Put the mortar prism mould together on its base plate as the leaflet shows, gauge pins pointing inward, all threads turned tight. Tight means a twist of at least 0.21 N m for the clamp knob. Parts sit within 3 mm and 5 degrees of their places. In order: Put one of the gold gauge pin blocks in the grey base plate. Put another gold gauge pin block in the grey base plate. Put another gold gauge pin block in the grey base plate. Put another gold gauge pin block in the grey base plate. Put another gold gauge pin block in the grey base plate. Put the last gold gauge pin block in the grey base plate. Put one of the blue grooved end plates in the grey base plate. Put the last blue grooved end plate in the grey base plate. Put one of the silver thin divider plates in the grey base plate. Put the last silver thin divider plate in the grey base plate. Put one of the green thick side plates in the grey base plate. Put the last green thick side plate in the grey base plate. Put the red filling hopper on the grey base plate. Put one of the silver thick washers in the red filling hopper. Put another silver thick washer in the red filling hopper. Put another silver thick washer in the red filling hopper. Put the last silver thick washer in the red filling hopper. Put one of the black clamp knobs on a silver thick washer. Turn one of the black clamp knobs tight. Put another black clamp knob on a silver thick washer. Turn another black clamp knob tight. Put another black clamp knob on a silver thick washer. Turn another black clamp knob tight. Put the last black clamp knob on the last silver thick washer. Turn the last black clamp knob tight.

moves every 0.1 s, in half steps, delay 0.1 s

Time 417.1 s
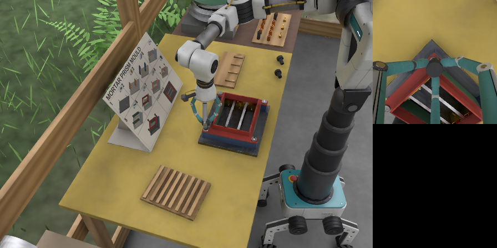C548 R508769488500600500518500598025t500481698i516509699m484511699e547697568

R505496494499656502500
R505496494500656503500m533475483
R504496495500656503500
R502498494500656500500
R502498494499656502500
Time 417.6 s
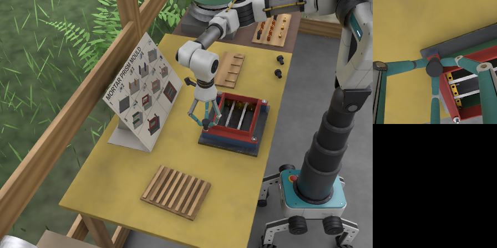C548 R509769488500600500596500527025t500481698i516509699m484511699e548701568

R502498494499656502500
R502496494500656503500e509530492
R502496494500656500500
R501498496500656500500t500528490i463480481m532475483
R501498496499656502500
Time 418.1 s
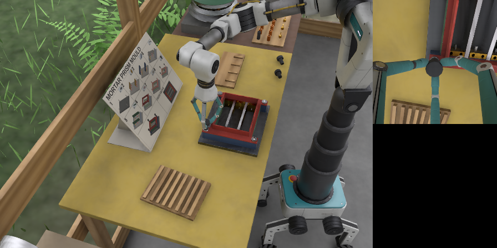C548 R509769488500600500567500425025t500480698i516508699m484510699e549706567

R501498496500656503500
R501496496502628501500
R503498497502582501500
R501496498t500525491i469481484m529478485
Rt500521493i474484488m524480489
